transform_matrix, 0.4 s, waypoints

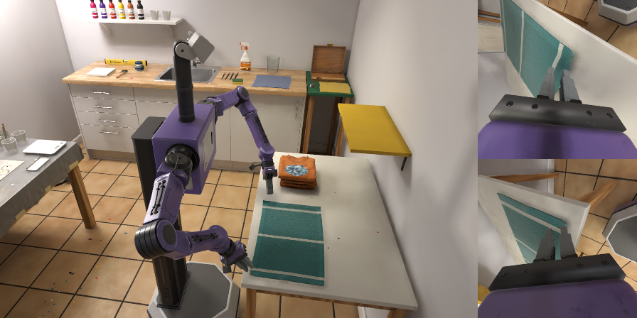R 325 -273 54, 57 15 -81, -78 -21 -59, 15. L 391 208 59, 16 -70 -69, -14 68 -72, 16. Base. Camera 395 -1140 1094, -10 84 -53, 99 12 0
right matrix: 0.257 -0.779 0.572 0.325 -0.966 -0.211 0.147 -0.273 0.006 -0.590 -0.807 0.054; gripper: 0.015
left matrix: -0.977 -0.143 0.156 0.391 -0.212 0.679 -0.703 0.208 -0.005 -0.720 -0.694 0.059; gripper: 0.016
base: 0.000 0.000 0.000

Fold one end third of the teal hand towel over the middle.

right matrix: 0.651 -0.612 0.450 0.331 -0.751 -0.605 0.264 -0.216 0.111 -0.510 -0.853 0.075; gripper: 0.018
left matrix: -0.987 0.159 0.024 0.370 0.100 0.726 -0.680 0.223 -0.125 -0.669 -0.733 0.111; gripper: 0.019
